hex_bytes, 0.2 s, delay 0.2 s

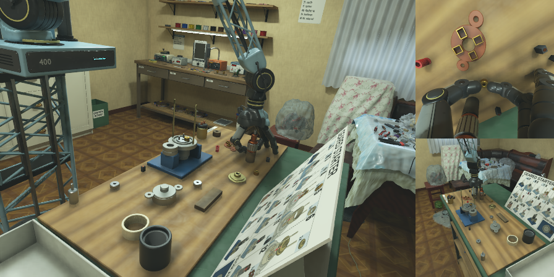R 198 403 887, 2 100 0, 92 -2 39, 9, tips 0 -19 158, 30 109 169, 0 14 160, -30 107 170. Base. Camera 426, 4 38 92, 100 -10 0

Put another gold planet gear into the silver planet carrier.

7FA7E77407FE7FF7E3FFF8008008008007D1813800800800800800800800800800
